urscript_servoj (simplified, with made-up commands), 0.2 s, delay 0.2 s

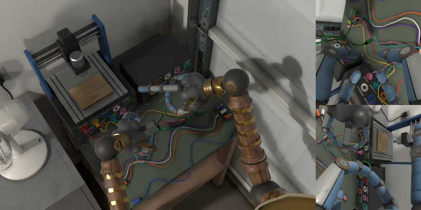R joints 24 22 -9 119 44 -100 41, 728 -239 1141, 59 50 -63, 77 -59 26, 0, tips 0 -7 164, 129 0 171, 0 8 164, -115 0 177. L joints -12 26 -10 90 33 -81 13, 752 -140 973, 28 -63 -72, -90 8 -42, 62, tips 0 41 179, 41 0 179, 0 -41 179, -41 0 179. Torso joints 450. Base. Camera 157 167 2301, 42 -27 -87, -58 -81 -3
right: servoj([0.4207, 0.3797, -0.1617, 2.0846, 0.7592, -1.7508, 0.7076])
right: rq_move(255)
right: set_thumb([0.000, -0.007, 0.164])
right: set_index([0.129, 0.000, 0.171])
right: set_middle([0.000, 0.008, 0.164])
right: set_ring([-0.115, 0.000, 0.177])
left: servoj([-0.2036, 0.4495, -0.1749, 1.5651, 0.5820, -1.4145, 0.2341])
left: rq_move(174)
left: set_thumb([0.000, 0.041, 0.179])
left: set_index([0.041, 0.000, 0.179])
left: set_middle([0.000, -0.041, 0.179])
left: set_ring([-0.041, 0.000, 0.179])
set_torso([0.450])
set_base([0.000, 0.000, 0.0000])

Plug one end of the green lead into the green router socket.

right: set_thumb([0.000, 0.003, 0.157])
right: set_index([0.129, 0.000, 0.172])
right: set_middle([0.000, -0.007, 0.153])
left: servoj([-0.3164, 0.5476, -0.1875, 1.4287, 0.3741, -1.4569, 0.6354])
left: rq_move(175)
left: set_thumb([0.000, 0.040, 0.179])
set_base([0.000, 0.000, 0.0001])
